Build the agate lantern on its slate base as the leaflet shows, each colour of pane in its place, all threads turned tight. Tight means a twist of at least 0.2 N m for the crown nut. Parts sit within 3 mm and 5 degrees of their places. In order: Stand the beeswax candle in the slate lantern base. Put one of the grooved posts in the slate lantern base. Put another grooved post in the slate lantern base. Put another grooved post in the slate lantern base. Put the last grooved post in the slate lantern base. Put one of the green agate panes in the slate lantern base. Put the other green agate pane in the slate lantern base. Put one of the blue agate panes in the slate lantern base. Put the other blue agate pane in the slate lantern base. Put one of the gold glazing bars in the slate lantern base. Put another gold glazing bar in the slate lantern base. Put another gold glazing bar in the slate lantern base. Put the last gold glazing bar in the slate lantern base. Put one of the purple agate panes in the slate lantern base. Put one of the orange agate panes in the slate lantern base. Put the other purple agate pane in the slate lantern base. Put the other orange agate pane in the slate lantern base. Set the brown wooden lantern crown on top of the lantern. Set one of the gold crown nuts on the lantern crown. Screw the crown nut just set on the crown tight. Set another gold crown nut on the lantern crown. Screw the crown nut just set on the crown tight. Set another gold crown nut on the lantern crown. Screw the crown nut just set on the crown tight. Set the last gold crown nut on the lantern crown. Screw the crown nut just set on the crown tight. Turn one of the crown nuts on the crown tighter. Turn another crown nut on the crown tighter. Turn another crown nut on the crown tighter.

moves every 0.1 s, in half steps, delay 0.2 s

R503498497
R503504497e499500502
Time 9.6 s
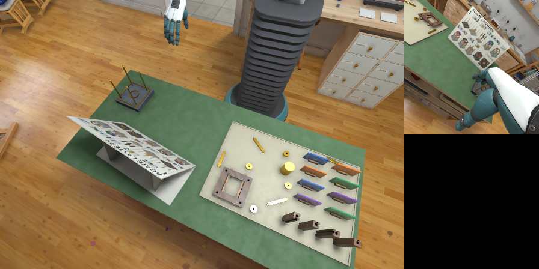C562 R471639448500600500463500407096t515488623i521606624m504606625r487607622l472604602e483607550

R501518496e494484506
R503532497e493500502
R504536495e496516499
R502524494500500500500e495512496
R501510496e496502499
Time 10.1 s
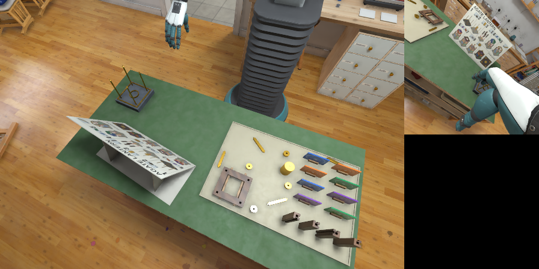C562 R471645448500600500463500407096t515488623i521606624m504606625r487607622l472604602e482607551

Re498500499
hold
hold
hold
R511498493e491426501
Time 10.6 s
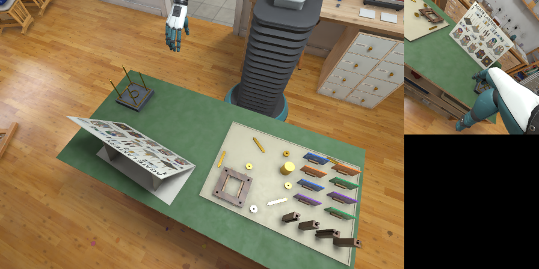C562 R471647448500600500463500407096t515488623i521606624m504606625r487607622l472604602e482608551

R525498487e489374495
R536496484e496384478
R553494477e502394461
R565498472e510396449
R560500475e511422449
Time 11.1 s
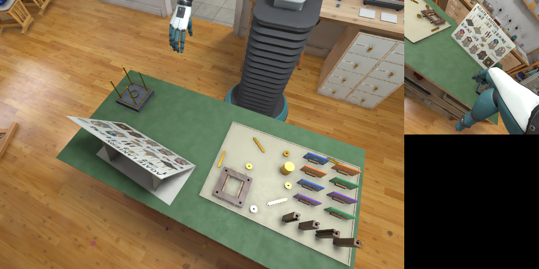C562 R476647446500600501463501407096t515488623i521606624m504606625r487607622l472604602e481588549

R541498481
R522498490
R509496499
R504496501500500500500
hold
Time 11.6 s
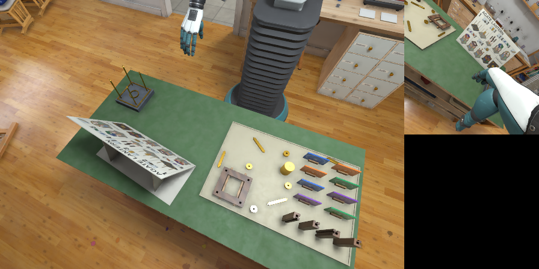C562 R487647441500600501463501407096t515488623i521606624m504606625r487607622l472604602e483568538

hold
hold
R502498499
R502496499
R504496499
hold
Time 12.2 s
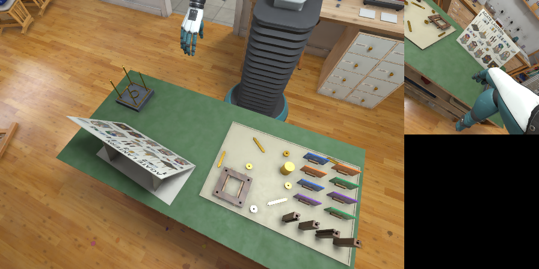C562 R487647441500600501463501407096t515488623i521606624m504606625r487607622l472604602e483568538

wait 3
Ri501500500r500492501l500499501
Ri502500500m501500500r500462496l502480507
Rm502500500r502437471l505448498
Ri502500500m502500500r502445450l507437471
Rr502472451l505457452
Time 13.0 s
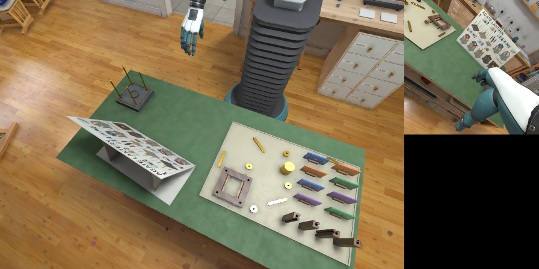C562 R488647441500600501463501407096t515488623i522605624m504606625r487594623l472600605e483568538

Rr501495472
Rl500500481
Rr500501497
Rr500500498 B501500503
B504500510
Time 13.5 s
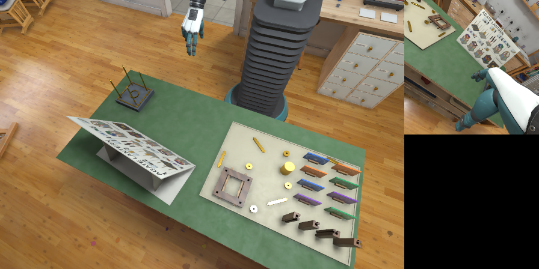C562 R488647441500600501463501407096t515488623i524605624m506606625r490540568l478539562e483568538

B508500521
B512500533
R500500492 B516500544
B519500553
B522500561
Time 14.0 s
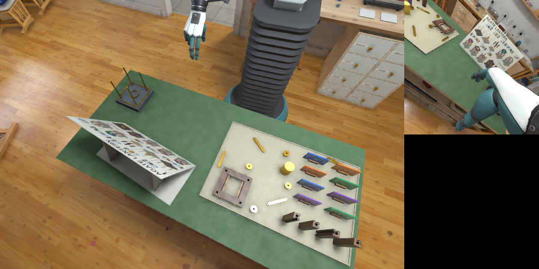C562 R491647432500600500469500405096t515488623i524605624m506606625r490540566l478538560e480568528

B525500567
B527500574
B528501577
B529501579
B529501579
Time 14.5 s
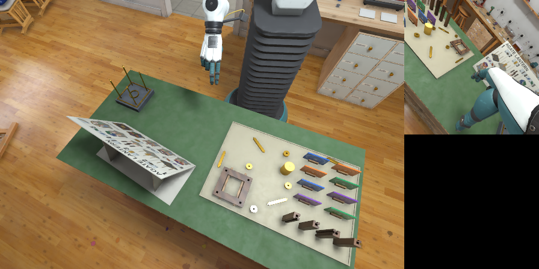C562 R510647396500600501492501400096t515488623i524605624m506606625r490540566l478538560e477567487

B528500577
B527500573
B525501568
B522501561
B519500553
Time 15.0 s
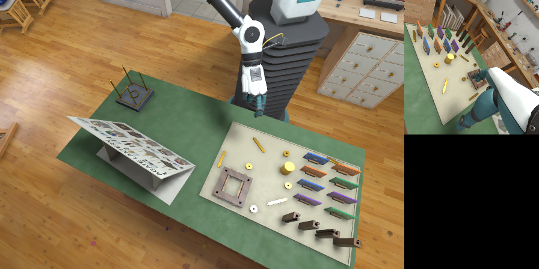C562 R544647358500600501521501402096t515488623i524605624m506606625r490540566l478538560e487567437

B516500543
B512500533
B507499522
B503499510
hold
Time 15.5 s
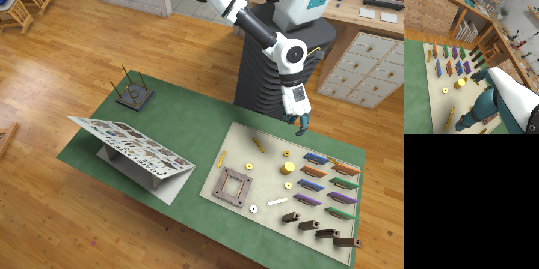C562 R571647341500600501538501408096t515488623i524605624m506606625r490540566l478538560e500568407

hold
hold
hold
hold
hold
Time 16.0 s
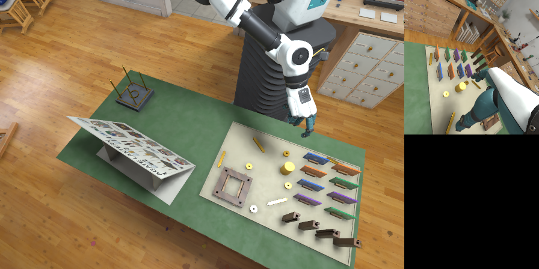C562 R573647340500600500540500408096t515488623i524605624m506606625r490540566l478538560e501567405

R501494498498500499500
R497492495496500501500
R493490489491500501500
R490486484489500501500
R487484479487500500500
